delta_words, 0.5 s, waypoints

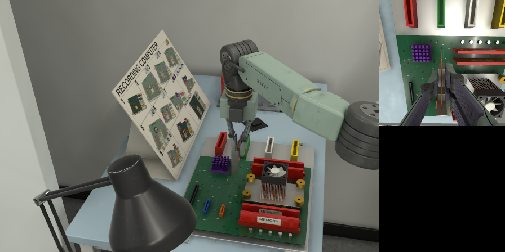R 88 690 973, 0 100 0, 97 0 -25, 9. Base. Camera 809, -3 54 84, 100 5 0

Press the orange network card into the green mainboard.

R left 41 down 6 near 113 tipaway 0 close 9 B500500500
